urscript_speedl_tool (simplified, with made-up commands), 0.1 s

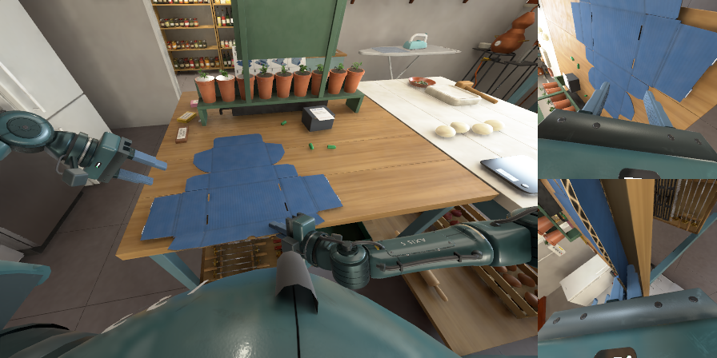R 15 438 244, -61 49 62, 10 83 -56, 3. L -295 324 335, 60 74 29, -75 65 -12, 60. Base. Head 6 46. Camera 471, 0 72 70, 100 0 0

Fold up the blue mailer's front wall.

right: speedl(in_tool([-0.003, -0.046, -0.005, -0.84, 0.10, 0.45]), a=5)
right: rq_move(254)
left: speedl(in_tool([-0.083, 0.035, 0.026, 0.33, 0.04, -0.24]), a=5)
left: rq_move(116)
set_base([0.000, 0.000, 0.00])
set_head([0.00, 0.00])
